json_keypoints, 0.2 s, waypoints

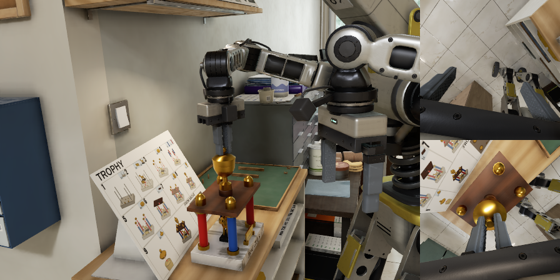R 454 -51 272, 0 0 -100, -92 -40 0, 14. L 342 344 305, 0 0 -100, 0 -100 0, 110. Base. Camera 629 843 535, -15 -96 -25, -98 17 -6
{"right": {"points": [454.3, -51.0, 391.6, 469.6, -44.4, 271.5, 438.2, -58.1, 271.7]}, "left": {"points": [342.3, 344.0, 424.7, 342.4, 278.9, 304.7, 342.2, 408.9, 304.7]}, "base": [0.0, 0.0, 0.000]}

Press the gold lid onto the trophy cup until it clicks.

{"right": {"points": [454.6, -51.9, 394.5, 476.8, -42.2, 274.4, 431.6, -62.0, 274.6]}, "left": {"points": [341.8, 343.6, 424.9, 341.9, 278.7, 304.9, 341.7, 408.7, 304.9]}, "base": [0.0, -0.1, 0.000]}
